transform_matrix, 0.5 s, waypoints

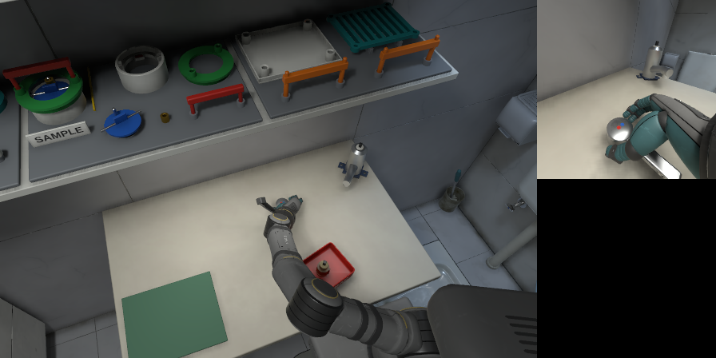R 569 102 17, 59 12 -80, 20 -98 0, 52, tips 13 7 104, 17 71 105, 3 72 104. Base. Camera -10 374 1053, 54 -21 -81, -34 -94 1
matrix: 0.782 0.204 0.589 0.569 0.165 -0.979 0.120 0.102 0.601 0.004 -0.799 0.017; gripper: 0.052; thumb: 0.013 0.007 0.104; index: 0.017 0.071 0.105; middle: 0.003 0.072 0.104
base: 0.000 0.000 0.000

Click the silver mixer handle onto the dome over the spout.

matrix: 0.781 0.206 0.589 0.569 0.166 -0.978 0.123 0.103 0.602 0.002 -0.798 0.016; gripper: 0.040; thumb: 0.013 0.010 0.104; index: 0.017 0.062 0.105; middle: 0.004 0.065 0.105
